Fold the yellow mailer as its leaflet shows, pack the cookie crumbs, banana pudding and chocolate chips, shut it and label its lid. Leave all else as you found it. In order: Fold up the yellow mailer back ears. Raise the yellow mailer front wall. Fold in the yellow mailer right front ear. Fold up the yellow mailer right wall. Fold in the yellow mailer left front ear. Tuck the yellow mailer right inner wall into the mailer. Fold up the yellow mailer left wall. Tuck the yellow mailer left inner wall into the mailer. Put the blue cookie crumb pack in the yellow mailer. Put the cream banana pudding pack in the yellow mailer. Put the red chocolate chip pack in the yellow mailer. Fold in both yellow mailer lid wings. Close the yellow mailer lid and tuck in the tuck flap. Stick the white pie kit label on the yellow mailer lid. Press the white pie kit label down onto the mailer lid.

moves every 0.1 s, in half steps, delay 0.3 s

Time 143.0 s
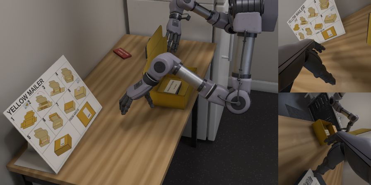C535 R527712663463592487511491401096t515488623i526605624m505606625r484607622l461599605e613697689 L482710530500600500600500506096t515512623i526394624m505394626r484393622l460399604e578696513

R411462542498538486500
R415462540498538486500
R414466539499536487500
R411474542499536487500
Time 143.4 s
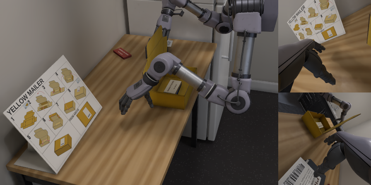C535 R509704672471596494483488402096t515488623i526605624m505606625r484607622l461599605e597696690 L482710530500600500600500506096t515512623i526394624m505394626r484393622l460399604e578696513

R410488543499538487500
R411510542498538486500
R416530538499536487500
R418544537499536487500
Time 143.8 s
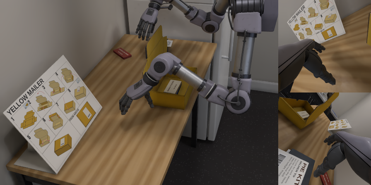C535 R493700680479598498460489409096t515488623i526605624m505606625r484607622l461599605e578692687 L482710530500600500600500506096t515512623i526394624m505394626r484393622l460399604e578696513

R421552538499536487500
R421554538499538487500
R422554537499538487500
R422554537501536487500
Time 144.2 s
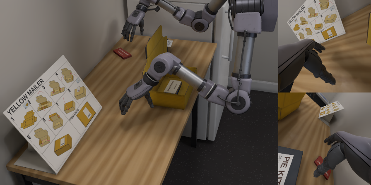C535 R474709689490600499434493425096t515488623i526605624m505606625r484607622l461599605e565687683 L482710530500600500600500506096t515512623i526394624m505394626r484393622l461399604e578696513

R424552536501534488500
R453532523501522493500
hold
hold
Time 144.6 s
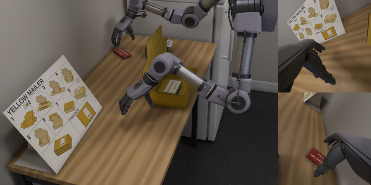C535 R460718696499600499419499442096t515488623i526605624m505606625r484607622l461599605e551677680 L482710530500600500600500506096t515512623i526394624m505394626r484393622l460399604e578696513

hold
hold
hold
R500502500
